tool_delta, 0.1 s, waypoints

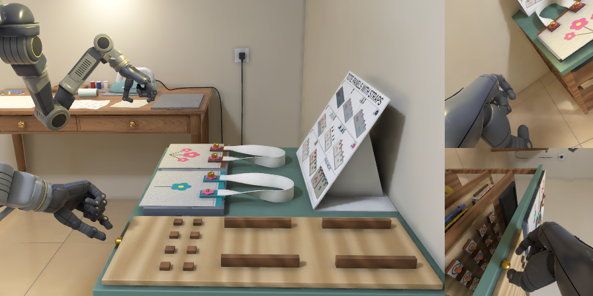R -246 436 842, 76 65 -4, 6 -1 100, 15, tips 15 26 125, 15 68 125, 6 43 75, -10 40 66, -21 39 60. L -294 345 1611, 0 100 0, -100 0 4, 30, tips 16 -16 107, 16 -78 108, 6 -44 74, -10 -40 66, -21 -39 60. Base. Camera 473, 0 30 95, 100 1 0

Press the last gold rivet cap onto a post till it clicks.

R503500511500499500500t500500500i500500501m500500500r500500500l500500500 L501500500500500501501t500501500i500500500m500500498r500500500l500500500 B500500500
